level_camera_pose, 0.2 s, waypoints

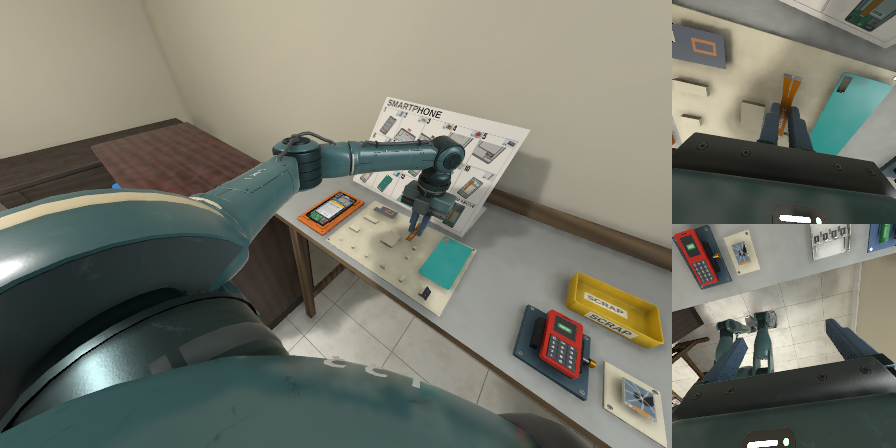R 454 202 -87, 0 100 0, 74 0 -67, 110. L 216 419 431, -4 100 -5, 76 0 -65, 13. Base. Camera 460, 0 68 73, 100 0 0
R614550228500600500574500433110 L554605358496600495576500435013 B500500500

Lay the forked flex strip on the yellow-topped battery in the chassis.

R613550228 L543604364496600496575500434012
